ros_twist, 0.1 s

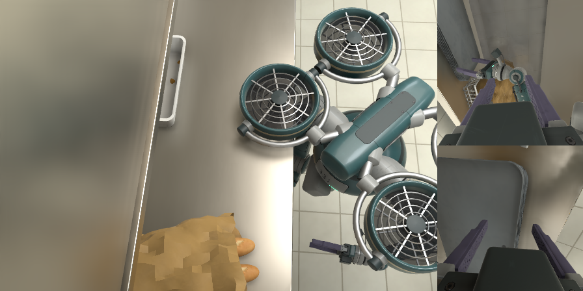R 381 -108 329, 34 -17 -93, -70 62 -37, 80. L 253 106 517, 57 -82 0, -1 0 100, 54. Camera 620 149 2055, -21 -34 -92, -76 64 -6

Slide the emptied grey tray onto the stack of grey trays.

right_twist: {linear: {x: -0.197, y: -0.045, z: 0.057}, angular: {x: -0.19, y: -0.12, z: -0.26}}
right_gripper: {position: 0.080}
left_twist: {linear: {x: 0.000, y: 0.000, z: 0.000}, angular: {x: 0.00, y: 0.00, z: 0.00}}
left_gripper: {position: 0.054}
